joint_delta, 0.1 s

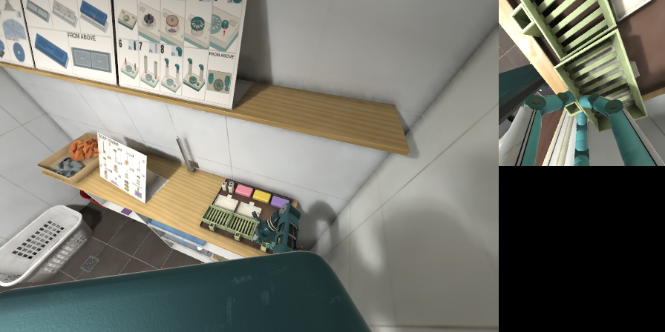R joints -68 19 65 38 -104 70, 149 351 870, -5 -7 -100, 100 3 -5, 14, tips 0 -20 151, 4 2 150, -18 10 151. Torso joints 839. Base. Head 83 49. Camera 39 77 1731, 8 66 -75, 99 -12 0

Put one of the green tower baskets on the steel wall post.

R500483575509462531487t500520490i481488485m524486485 B500500500
